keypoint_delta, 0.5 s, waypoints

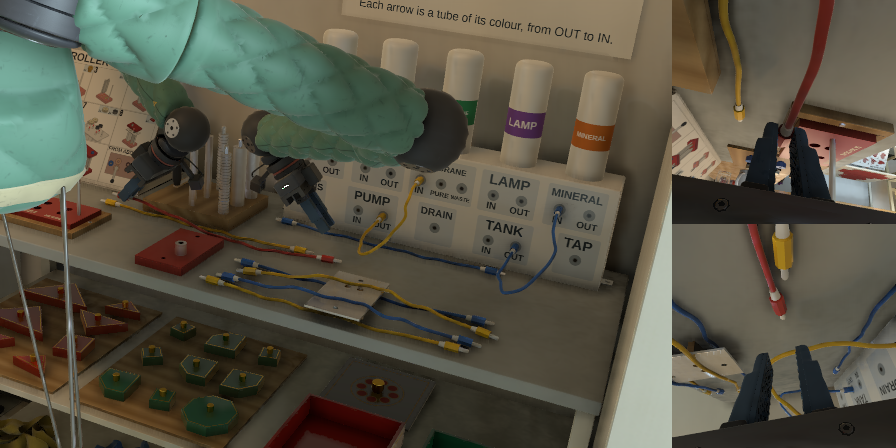R 37 614 1547, 62 77 -16, 25 0 97, 22. L -366 631 1663, -59 77 24, -37 0 -93, 12. Base. Camera 1535, 3 37 93, 100 -9 0

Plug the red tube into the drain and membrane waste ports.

R501519500499501500499501500 L498499501504500512495500489 B500500500
